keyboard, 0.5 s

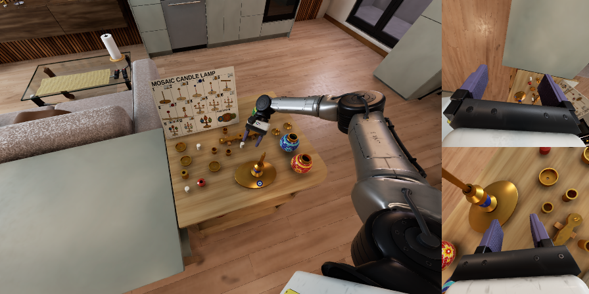R 139 633 438, -35 70 -62, -87 0 49, 52. L -405 305 -81, 0 100 0, -35 0 94, 94. Base. Camera 749, 0 84 54, 100 0 0

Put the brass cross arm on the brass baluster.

R> a15 f14 w46 e20
